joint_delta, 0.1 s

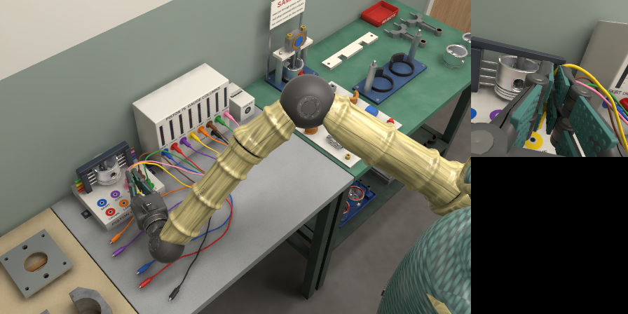R joints 120 -15 42 89 -131 -91 -44, 876 162 116, 92 -40 -1, -40 -92 0, 5. Torso joints 471. Camera 131 654 1174, 41 -52 -75, -78 -63 0

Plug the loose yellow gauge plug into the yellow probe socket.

R495497495500499500506495
